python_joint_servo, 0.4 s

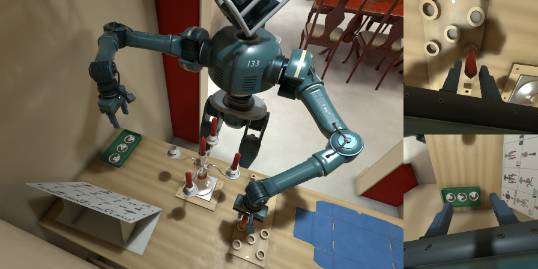R joints 115 65 -106 103 -78 95 -65, 437 -339 362, 0 0 -100, 98 21 -1, 66. L joints 81 40 -105 86 -97 69 -134, 502 221 119, 2 0 -100, -4 -100 0, 32. Torso joints 445. Base. Camera 840 176 961, -59 -26 -77, -41 91 1
right.servo_j([2.012, 1.133, -1.841, 1.790, -1.363, 1.665, -1.136])
right.gripper.move(0.066)
left.servo_j([1.411, 0.698, -1.825, 1.496, -1.688, 1.199, -2.342])
left.gripper.move(0.032)
torso.move(0.445)
base.move(0.000, 0.000, 0.000)

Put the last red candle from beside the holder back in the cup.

right.servo_j([2.012, 1.133, -1.842, 1.791, -1.363, 1.664, -1.136])
left.servo_j([1.355, 0.666, -1.851, 1.435, -1.711, 1.131, -2.353])
